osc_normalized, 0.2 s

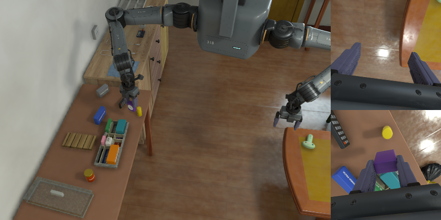R 382 -408 808, -1 0 -100, 18 98 0, 42. L 187 398 745, 0 0 -100, -14 99 0, 94. Base. Camera 1331 202 1974, -62 -26 -74, -37 93 -2

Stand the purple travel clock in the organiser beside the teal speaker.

[0.314, -0.009, 0.001, 0.004, 0.001, 0.212, 0.18, 0.000, 0.000, 0.000, 0.000, 0.000, 0.000, -1.00, 0.000, 0.000, 0.000]
